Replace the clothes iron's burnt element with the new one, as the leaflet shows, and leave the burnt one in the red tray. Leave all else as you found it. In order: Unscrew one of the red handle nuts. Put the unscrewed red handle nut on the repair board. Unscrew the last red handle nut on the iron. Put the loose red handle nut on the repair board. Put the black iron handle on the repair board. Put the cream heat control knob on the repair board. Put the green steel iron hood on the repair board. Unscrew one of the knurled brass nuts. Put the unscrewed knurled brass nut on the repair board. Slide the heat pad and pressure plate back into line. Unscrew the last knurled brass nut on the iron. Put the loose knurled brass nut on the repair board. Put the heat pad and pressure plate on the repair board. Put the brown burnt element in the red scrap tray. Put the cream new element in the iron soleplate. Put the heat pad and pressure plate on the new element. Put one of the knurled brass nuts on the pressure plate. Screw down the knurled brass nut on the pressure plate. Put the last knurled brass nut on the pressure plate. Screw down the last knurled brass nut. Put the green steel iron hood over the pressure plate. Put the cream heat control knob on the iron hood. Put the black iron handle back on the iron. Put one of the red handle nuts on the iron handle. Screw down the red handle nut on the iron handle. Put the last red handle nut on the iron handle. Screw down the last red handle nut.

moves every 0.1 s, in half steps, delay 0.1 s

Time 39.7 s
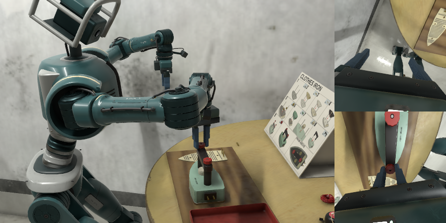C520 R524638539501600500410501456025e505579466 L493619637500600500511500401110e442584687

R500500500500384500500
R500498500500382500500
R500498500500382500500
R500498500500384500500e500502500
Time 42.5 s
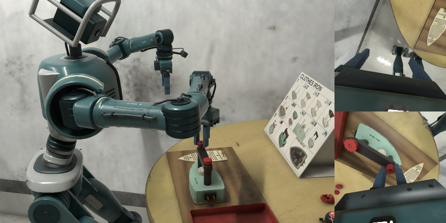C520 R524636538500600500421500561025e506584465 L493619637500600500511500401110e442584687

R500486500
R500492500
hold
hold
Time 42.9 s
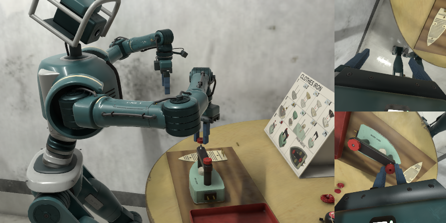C520 R524634538500600500421500562025e506583466 L493619637500600500511500401110e442584687

R501492502500508500500
R503486505500522500500
R508490511500548500500
R514498517500572500500e506490515
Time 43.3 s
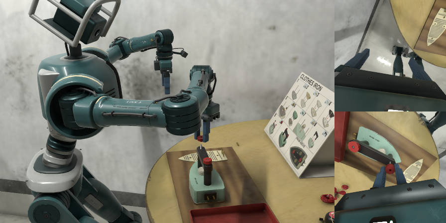C520 R524632539500600500430500571025e506582466 L493619637500600500511500401110e442584687

R516500521500584500500e508486523
R516500521500590500500
R516500521500592500500
R518500520500592500500
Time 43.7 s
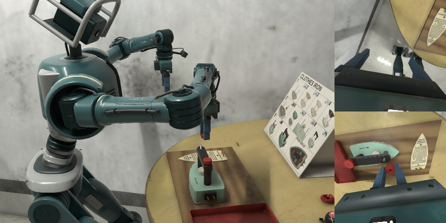C520 R528632544500600500487500599025e508580470 L493619637500600500511500401110e442584687

R516500521500590500500
R516500521500590500500e507490526
R516500521498592501500e506490524
R516500521500592500500e506494524
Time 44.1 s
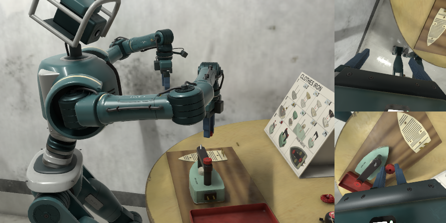C520 R532632548500600500553500585025e509579475 L493619637500600500511500401110e442584687

R516500521500592500500e505494522
R518502520500590500500e505496522
R516510521500588500500e505502522
R514524517500582500500e506506524
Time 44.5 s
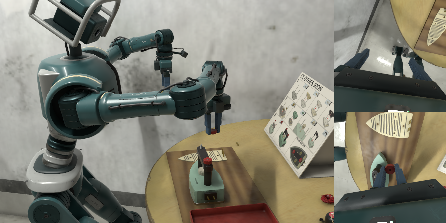C520 R535632553501600500595499532025e511578481 L493619637500600500511500401110e442584687

R508548511500554500500e505520513
R503570505500524500500e505530509
R503592501500508500500
R502602499
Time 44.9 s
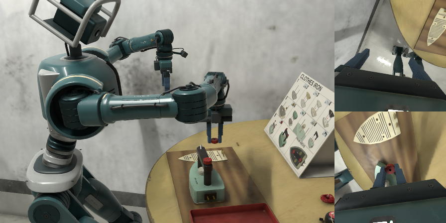C520 R537645555500600500600500498025e512582484 L493619637500600500511500401110e442584687

R500600500
R498588501
R498562501
R500536500
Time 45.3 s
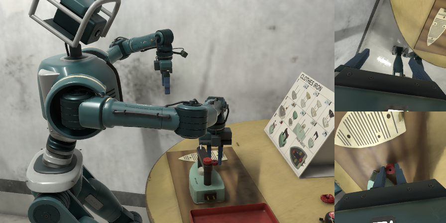C520 R537665555500600500600500498025e512594485 L493619637500600500511500401110e442584687

R500522500e501502506
R500520500e501500506
Re500506504
R499508498
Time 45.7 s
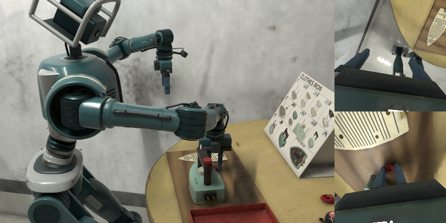C520 R537670555501600500600499498025e512596487 L493619637500600500511500401110e442584687

hold
hold
R499502498
R499500498500502500511
R500498500
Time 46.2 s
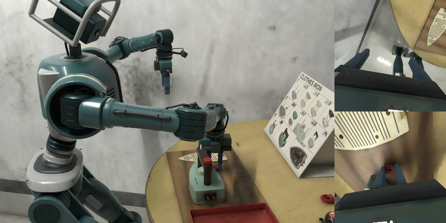C520 R537670555501600500600499498025e512596486 L493619637500600500511500401110e442584688

R500498500500500500500
hold
R500496500
R500478500
